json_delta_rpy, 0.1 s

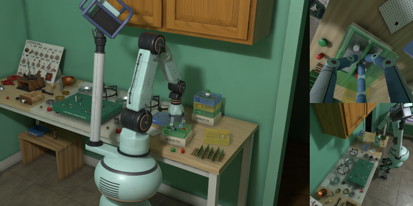R 285 -41 78, -4 0 -100, 99 13 -4, 19, tips 0 -17 147, 15 9 147, -15 9 147. Base. Camera -1469 -986 1116, 78 48 -41, 52 -85 0

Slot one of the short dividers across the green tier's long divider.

{"arm": {"position": {"x": -1.3, "y": -4.4, "z": 13.3}, "rotation": {"roll": 0.0, "pitch": 0.0, "yaw": -2.2}}}
